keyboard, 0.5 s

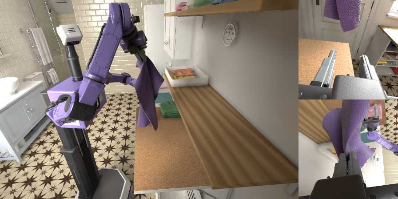R -34 160 687, 31 80 52, -95 22 23, 7. L -46 560 888, -8 18 -98, -100 0 8, 46. Base. Camera 1647, -2 47 88, 100 3 0

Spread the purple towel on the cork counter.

R> d5 f3 s4 q11 x1
